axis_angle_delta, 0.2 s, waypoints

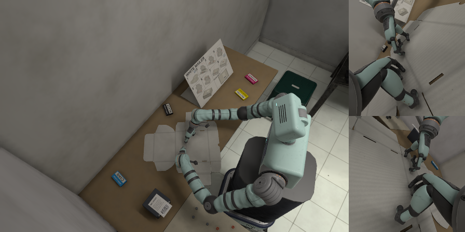R 519 -63 5, 0 0 -100, 37 93 0, 35, tips 12 6 94, 13 72 95, 5 37 62. L 514 68 5, 0 0 -100, -44 90 0, 36, tips 13 -6 94, 12 -73 95, 5 -37 62. Base. Camera 260 633 1542, 24 -46 -86, -93 -36 -6

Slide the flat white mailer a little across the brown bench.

right position: 0.1 0.3 1.5; rotation: 0.07 -0.05 -1.00 1.8; gripper: 3.6; thumb: 0.1 -0.1 0.0; index: 0.0 0.1 0.1; middle: 0.0 0.0 0.0
left position: 0.5 0.3 1.5; rotation: -0.08 0.09 -0.99 2.0; gripper: 3.6; thumb: 0.0 0.0 0.0; index: 0.0 0.0 0.0; middle: 0.0 0.0 0.0
base: 0.0 0.0 0.0
